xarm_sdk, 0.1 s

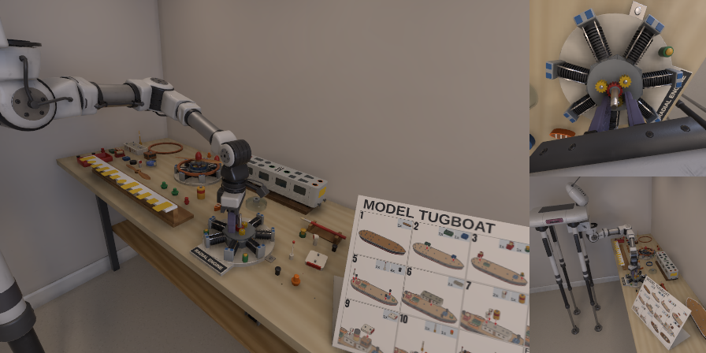R 584 -276 53, -1 -1 -100, -86 -50 1, 25. Base. Camera 120 -696 501, 75 52 -41, 60 -80 8
arm.set_servo_cartesian([584.3, -275.5, 52.5, 179.5, -0.2, -59.7])
arm.set_gripper_position(195)
base.move(0.0, 0.0, 0.0)

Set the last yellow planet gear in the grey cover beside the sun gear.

arm.set_servo_cartesian([585.0, -274.8, 55.5, 179.6, -0.2, -59.8])
arm.set_gripper_position(234)
base.move(0.2, -0.1, 0.0)
